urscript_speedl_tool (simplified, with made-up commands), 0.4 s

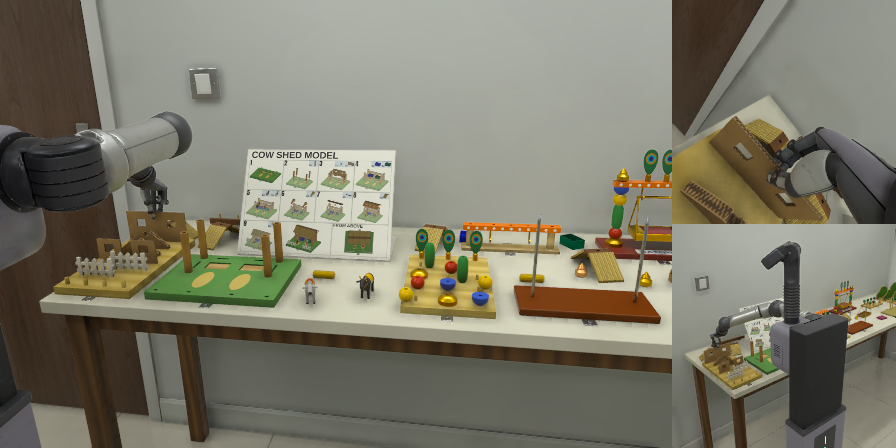R -495 420 1394, 0 100 0, 19 0 98, 1, tips 13 31 104, 20 45 106, 6 46 105, -8 34 52. Base. Camera 1296, -1 32 95, 100 3 0

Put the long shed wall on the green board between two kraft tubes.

speedl(in_tool([-0.003, -0.001, -0.108, 0.00, 0.00, 0.00]), a=5)
rq_move(255)
set_thumb([0.000, 0.000, 0.000])
set_index([0.000, 0.000, 0.000])
set_middle([0.000, 0.000, 0.000])
set_ring([0.000, 0.000, 0.000])
set_base([0.000, 0.000, 0.000])
